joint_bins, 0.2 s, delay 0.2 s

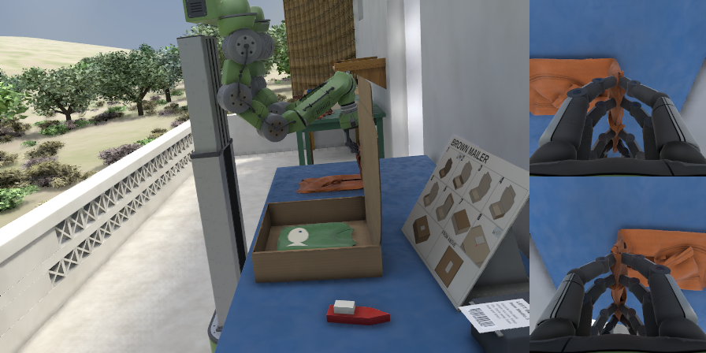R joints -25 -16 50 85 123 138 -30, 455 -47 148, 18 0 -98, -98 0 -18, 1, tips 18 -7 147, 18 10 147, -18 7 147, -18 -9 147. L joints -22 -18 50 86 48 -138 -107, 456 62 146, 18 0 -98, 98 0 18, 0, tips 18 8 147, 18 -8 148, -18 -7 147, -18 10 148. Torso joints 781. Base. Camera 337 -1742 544, -14 95 -26, 99 12 -12

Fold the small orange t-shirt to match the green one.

119 112 130 145 122 128 134 0 128 128 128 128 128 128 128 128 128 128 128 128 121 111 128 147 121 132 130 0 128 128 128 128 128 128 128 128 128 128 128 128 128 128 128 128
